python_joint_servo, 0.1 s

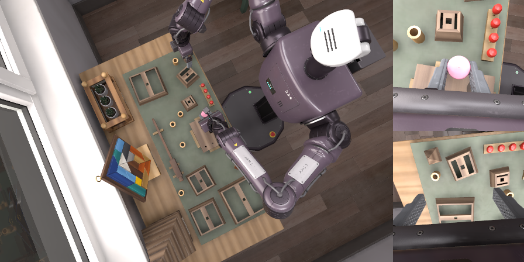R joints -5 128 10 124 -69 32 136, 376 -348 262, 0 0 -100, 0 100 0, 110. L joints 105 21 -125 114 -23 -2 94, 394 -87 107, 6 -57 -82, -100 -9 -1, 33. Torso joints 686. Base. Camera 520 84 1191, -5 -11 -99, -90 44 0
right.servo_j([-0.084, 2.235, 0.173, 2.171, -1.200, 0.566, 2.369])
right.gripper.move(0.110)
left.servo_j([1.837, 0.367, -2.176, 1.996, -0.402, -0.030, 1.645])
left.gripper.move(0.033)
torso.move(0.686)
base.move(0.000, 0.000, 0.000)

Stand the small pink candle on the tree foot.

right.servo_j([-0.086, 2.236, 0.173, 2.169, -1.199, 0.565, 2.369])
left.servo_j([1.839, 0.461, -2.198, 2.113, -0.410, -0.041, 1.556])
left.gripper.move(0.027)
